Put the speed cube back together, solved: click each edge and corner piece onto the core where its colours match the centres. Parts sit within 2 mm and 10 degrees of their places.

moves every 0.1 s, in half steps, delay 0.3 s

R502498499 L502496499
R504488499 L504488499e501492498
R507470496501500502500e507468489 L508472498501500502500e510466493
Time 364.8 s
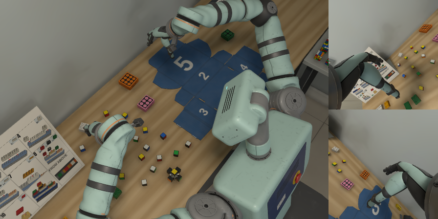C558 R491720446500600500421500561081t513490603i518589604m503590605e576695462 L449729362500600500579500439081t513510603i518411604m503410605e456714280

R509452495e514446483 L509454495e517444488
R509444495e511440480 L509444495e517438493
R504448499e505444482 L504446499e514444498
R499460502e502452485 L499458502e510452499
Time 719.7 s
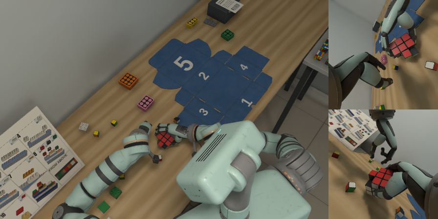C558 R495782394454589502422459548050t513512604i520574605m505574605e604779383 L475775391479596519467511406018t513482604i513439605m506463562e425755312

R504470533538494461500 L519520479480474460500
R504472533541492462500t504542484m499476494 L518518480485464466500
R504474533541490464500 L516514482490460469500
R505476532543488467500 L515512483493458472500
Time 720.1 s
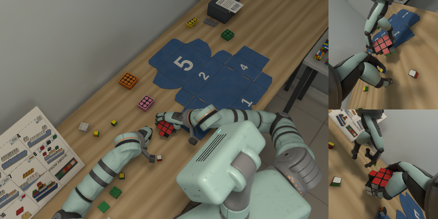C558 R496775402477597511413474542050t513512604i520574605m506574605e597765397 L480780386507600504472506404018t513482604i513439605m506463562e424757308

R505476532544486469500t504541485i498476497 L513512484495462478500
R505476532546484471500m498477494 L510508487497476487500
R506478529544484475500 L508504491498488494500
R506482523535486479500t505542484 L506504492
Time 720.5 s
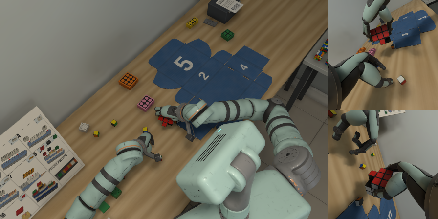C558 R498770411500591542405487528050t512511604i521574605m506574605e589754405 L484784382530595503504502400018t513482604i513439605m506463562e426763303

R505488516524490485500t505543483 L506502495
R504492507515496493500t505544482i498475496m500476494
Rt505545482i498474496
hold
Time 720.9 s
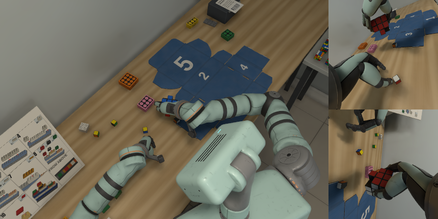C558 R499766418509574567401499515050t513511604i520574605m505574605e587748407 L485786381534594504512500401018t513482604i513439605m506463562e427767301

hold
L506510495
L514524491
L516534492
L516538495t500497500i500503500
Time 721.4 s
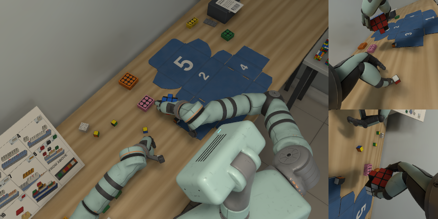C558 R499765419510570570401500514050t513511604i520574605m506574605e586747408 L485786381534594504512500401018t513482604i513439605m506463562e428767301

L512532496t500495500i500505500
L505520496t500495500i500505500
L502510499502498499500t500495500i500505500
Lt500496500i500505500
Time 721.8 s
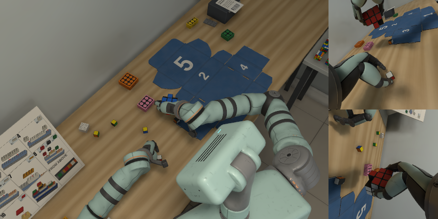C558 R499765419510571570401500514050t513511604i520574605m506574605e586748408 L489793380534594504512500401017t513482604i513440605m506463562e431771299

L502498499500500500500t500496500i500506500
L502494499t500496500i500506500
L502486499500502503500t500497499i500504499
L500476500501504507500t500493498i501507497m500500498
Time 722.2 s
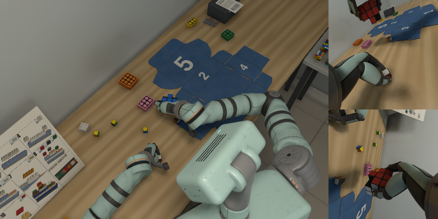C558 R499765419510571570401500514050t513511604i520574605m506574605e586748408 L489796380534594505513500401009t513476605i513446606m506463562e432773297

L491464505503510516500t501489496i502511495m500500497
L480454511504518527500i502510496
L463464515502524537500t501488497i502511497m500500497
R499500496 L447478517501528543500t501488497m500500497
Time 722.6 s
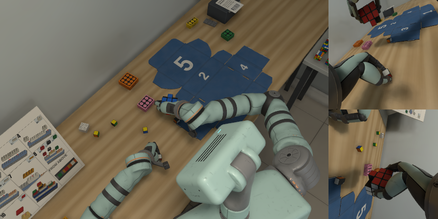C558 R499765419510571570401500514050t513511604i520574605m506574605e586748408 L489794380532595504511501401007t513475605i513448606m506463562e431772299

R488512479500510500500 L440484518504528546500
R477528459502518499500 L439486516507528546500
R464548437502520499500 L437488515509530546500m500500497
R456562420502514499500 L436488516512530547500
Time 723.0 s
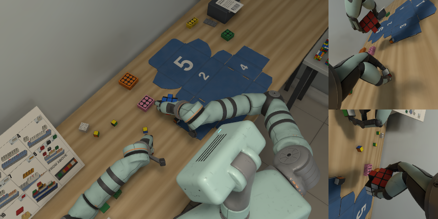C558 R499766419510571570401500514050t513511604i520574605m506574605e586748408 L480787383506600503493503400006t513474604i513448605m506463558e426762306

R456566414503496497500 L436490516514530545500
R461566418503478500500t504535489i499481498m498481496e470520478 L437492515517530543500m500499498
R472556437501478502500t501513498i500493500m499493499e484504493 L439494514521530542500
R484542461500484500500t500499500i500501500m500501500 L440496512523528541500
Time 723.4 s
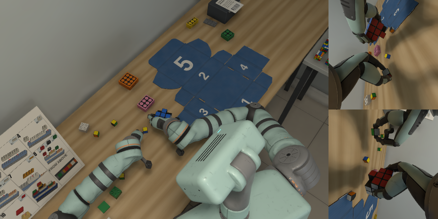C558 R492776406519570569404500527050t513511604i520574605m506574605e571759400 L465785388472595512470503405006t513474604i513448606m506463555e421754306

R491528479t499499500 L452496511519524533500
R498518491t500499500i500502500m501502500 L465496508513518523500
Rt500499500i500502500m500502500 L483496504507508512500
R503498500496498501500t500496499i500506500m500506500
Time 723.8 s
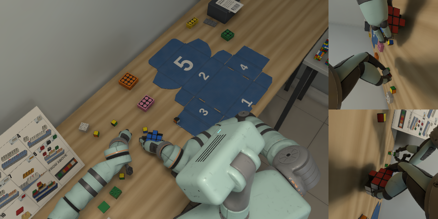C558 R485789392510568572401501513053t513509604i521574605m506574605e566763396 L450784392449579534448503415006t513474604i513448606m506462553e417751298

R503496503484498503500t500488499i500509500m500509500
R503494503468500505500t500491500i499506500m500507500
R502492506455502505500t500495501i499501500m499502500 L502498499
R504492507448500506500t500500501i500497500m499498500
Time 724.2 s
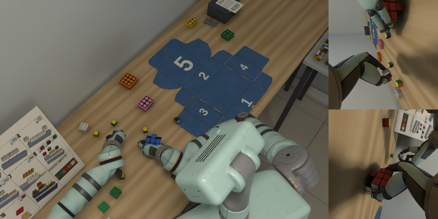C558 R484792391509570571401501512058t513507604i521578605m506578605e566764396 L444783393443570543441502419006t513474604i513448606m506462553e415750294

R504492507445500509500t500502500m499496500
R502494509444502510500m500496500
R502496509444502510500t500501500i500498500m500496500
R502496509444500507500i500497500
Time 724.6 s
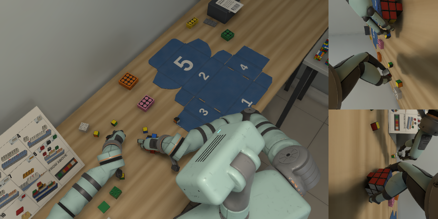C558 R484792392506588546401501512072t513499604i520582605m505583605e571761399 L444783393443570543441502419006t513474604i513448606m506462553e415750294

R502496509444500507500
R502498509445500509500
R504498507445500509500
R502500506445502509500
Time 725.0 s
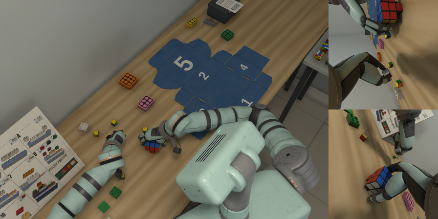C558 R484792392501600504401500513067t513500604i520580605m505579605e578759402 L444783393443570543441502419006t513474604i513448606m506462553e415750294

R502500506445502509500
R502500506447500507500t500503500i500496500m500497500 L502496499
R501500504454500507500t500508500i500491500m500492500
R501500502464500506500t500512500i500487500m500488500
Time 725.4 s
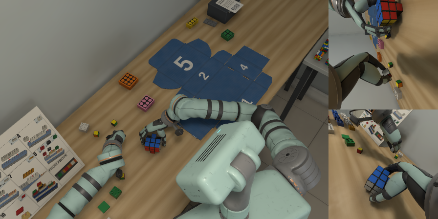C558 R484792393495593463401500513066t513500605i520578605m505578605e582760401 L444783393443570543441502419006t513474604i513448606m506462553e415750294

R502500499478500502500t500511500i500489500m500489500
R502498499491500502500t500501500i500499500m500500499
R502498499498500501500t501520498i499492499m500493498
Rt503540490i498482497m500484495
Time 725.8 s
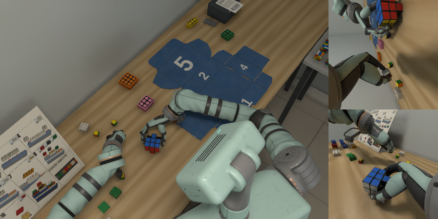C558 R484792394491573433401500513054t513505605i520571605m505572605e581764399 L444783393443570543441502419006t513474604i513448606m506462553e415750294

Rt505552480i497474494m499476492
Rt505550481
Rt505551479i497471493m499473491
hold
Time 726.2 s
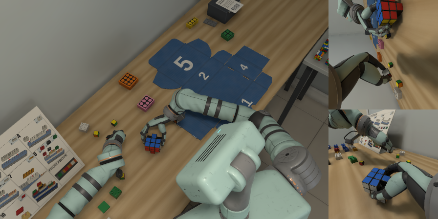C558 R484792394490571430401500513051t513507604i521570605m506570605e580764398 L444783393443570543441502419006t513474604i513448606m506462553e415750294

R502496499
R502486499t505549480i498472493m499475492
R503474500500502500500t504545485i499475495m499477494 L506496498498500501500
R503456516500508500500t503540488i499478496m500480495 L528498500494500505500
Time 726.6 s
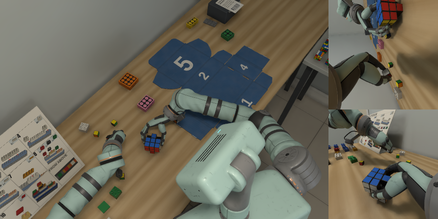C558 R484792394490571430401500513050t513508605i519570605m505570605e580764398 L444783393443570543441502419006t513474604i513448606m506462553e415750294

R501442536500516500500t502536490i499480497m500482496 L557500500489500509500
R499444568500528500500t502533492i499482497m500483496 L588504500486500511500t502489497
R499454597500540500500t502531494i499483498m500484497 L614506500486500511500
R499468609500546500500t502532493i499482498 L622508498491500508500
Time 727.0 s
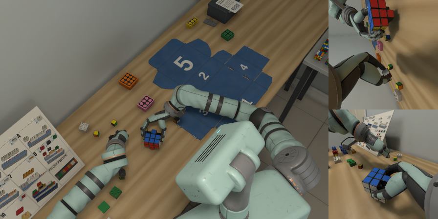C558 R484785396487571431402500518050t513508605i520570605m505570605e581762400 L448784393442570541441498419006t513474604i513448606m506462553e416750297

R499482609500546500500t503540488i498478496m500480495 L621510497498500501500
R498494589501540502500t504546484i498476495m499478493 L617516495509500492500
R498502564501530502500t506550481i497473494m499475492 L608520497517502489500
R498502533500516500500t506551479i497472493m499474491 L578526498516504495500e544530513
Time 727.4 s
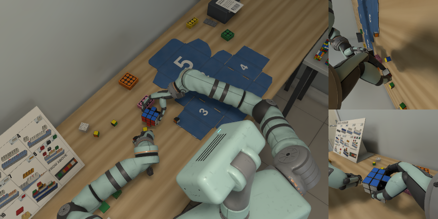C558 R482777418468570437411500546051t512507604i521570605m506570605e583755404 L473786393437569535442488420006t513474604i513448606m506462553e427758313

Rt507551479 L547534498513506500500t501492498i501508498
Rt507550480 L523532497t500497499i500503499
Rt506548482i498474494m499476492 L507526496503502500500t500501500i500499500
Rt505543486i498476495m499478494 L503516495t500501500i500499500
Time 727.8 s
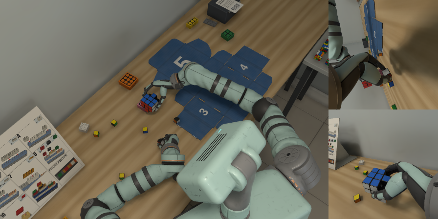C558 R481777430457570443421500561050t512508604i520570605m505570605e583754405 L493792394441568543440499420006t513474604i513448606m506462553e442769319

R503496495t504539489i499479496m499481495 L503506495t500502500i500498500
R512494480t504536491i499481497m500482496 L503496495t500502500i500498500
R521494460t503534492i499482497m500483496 L503486495t500506500i500494500m500500501
R533504439t503533493m500484497 L504466492499502498500i500494500m500501504
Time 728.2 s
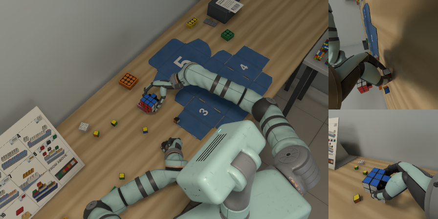C558 R481777430457570444421500561050t513507605i520570605m505570605e583754405 L495797393441567545439500421009t513476605i513446606m506462553e444771318

R542520425 L498448491495504494500m500502506
R538530430t503540488i498479496m499480495 L469440494486506486500m500501506e456460503
R528534446t505547483i498475495m499477493 L439440495477512475500m500500505
R516524466t505551480i497473494m499475492 L419440499469516466500
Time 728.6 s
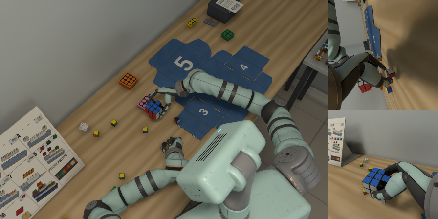C558 R487779420456570444421500562051t513507605i520570605m505570605e591756404 L496792392443568545438500422016t513481605i513441606m506463555e444771318

R508510481t505552479i498472493m500474491 L410442501465516464500m499500502
R504502489 L424448502470514470500
R504498492t505550480i498473493m500475491 L447460502480510478500m500500501
Rt505546484i497476495m499477493 L472478500490504488500
